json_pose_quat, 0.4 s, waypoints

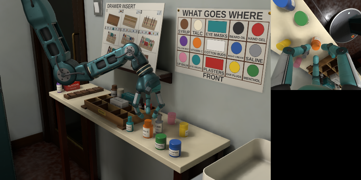R 425 -249 919, 0 0 -100, -53 85 0, 37, tips 0 -26 152, 23 13 153, -23 13 152. Base. Camera -54 -1131 1335, 41 86 -31, 90 -44 -1
{"arm": {"position": [0.425, -0.249, 0.919], "rotation": [0.001, 0.274, -0.962, 0.001], "gripper": 0.037, "thumb": [0.000, -0.026, 0.152], "index": [0.023, 0.013, 0.153], "middle": [-0.023, 0.013, 0.152]}, "base": [0.000, 0.000, 0.000]}

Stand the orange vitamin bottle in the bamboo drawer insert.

{"arm": {"position": [0.425, -0.249, 0.887], "thumb": [0.000, -0.027, 0.153], "index": [0.024, 0.013, 0.153], "middle": [-0.023, 0.014, 0.153]}}
